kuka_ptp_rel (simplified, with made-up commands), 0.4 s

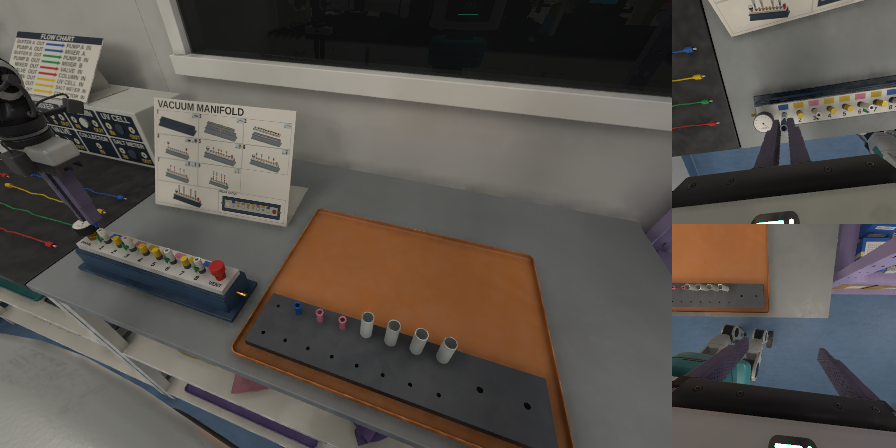R joints 4 133 27 109 -39 99 -148, 307 -316 405, 0 0 -100, 0 -100 0, 128. L joints 67 94 -64 69 -90 94 -17, 314 695 155, 0 0 -100, 14 -99 0, 14. Torso joints 358. Base. Head 27 42. Camera 145 38 534, 66 34 -67, 45 -89 0

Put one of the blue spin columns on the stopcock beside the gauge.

L: PTP_REL {A1 -1.19, A2 0.27, A3 -1.32, A4 0.48, A5 1.07, A6 -2.28, A7 0.25}
L: GRIP(0.0)
